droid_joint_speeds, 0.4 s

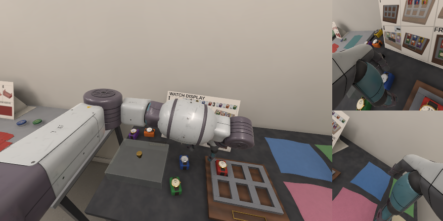R joints 13 146 -40 110 25 19 106, 538 -634 1178, 0 0 -100, 100 0 0, 119, tips 21 -13 152, 30 130 154, 6 130 155. L joints 102 13 -96 105 59 -115 144, 618 -78 962, 1 -1 -100, -58 -81 1, 69, tips 21 -13 153, 30 -103 155, 6 -103 155. Torso joints 500. Base. Head 10 35. Camera 189 15 1485, 81 14 -57, 17 -98 0

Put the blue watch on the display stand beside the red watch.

[0.00, 0.00, 0.00, 0.00, 0.00, 0.00, 0.00, 0.00, 0.000, 0.000, 0.000, 0.000, 0.000, 0.000, 0.000, 0.000, 0.000, 0.11, 0.00, -0.14, -0.15, 0.43, -0.01, 0.61, 0.44, 0.000, -0.002, 0.000, 0.000, 0.003, 0.000, 0.000, 0.002, 0.000, 0.000, 0.000, 0.000, 0.000, 0.00, 0.00]
